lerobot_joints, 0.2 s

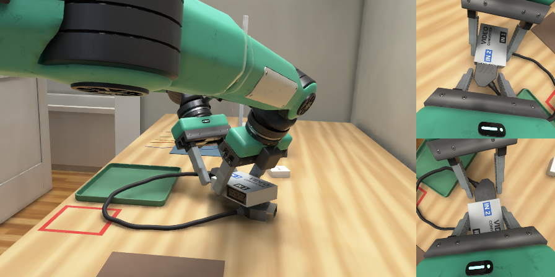R joints 87 28 -101 56 -56 67 -75, 762 -167 49, -2 50 -87, 100 6 1, 70. L joints 87 2 -109 45 136 -50 117, 763 -109 45, 4 -62 -78, -100 -5 -1, 58. Torso joints 575. Camera 318 -734 297, 54 81 -23, 84 -55 3
{"right_j1.pos": 86.8, "right_j2.pos": 28.0, "right_j3.pos": -101.2, "right_j4.pos": 56.2, "right_j5.pos": -56.2, "right_j6.pos": 66.8, "right_j7.pos": -74.7, "right_grip.pos": 63, "left_j1.pos": 86.8, "left_j2.pos": 2.0, "left_j3.pos": -108.7, "left_j4.pos": 44.6, "left_j5.pos": 136.0, "left_j6.pos": -50.5, "left_j7.pos": 117.3, "left_grip.pos": 53, "t1.pos": 575.2}

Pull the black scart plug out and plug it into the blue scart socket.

{"right_j1.pos": 86.8, "right_j2.pos": 28.0, "right_j3.pos": -101.2, "right_j4.pos": 56.1, "right_j5.pos": -56.2, "right_j6.pos": 66.9, "right_j7.pos": -74.7, "right_grip.pos": 54, "left_j1.pos": 87.6, "left_j2.pos": 3.0, "left_j3.pos": -108.6, "left_j4.pos": 46.0, "left_j5.pos": 135.8, "left_j6.pos": -50.5, "left_j7.pos": 117.9, "left_grip.pos": 53, "t1.pos": 575.3}
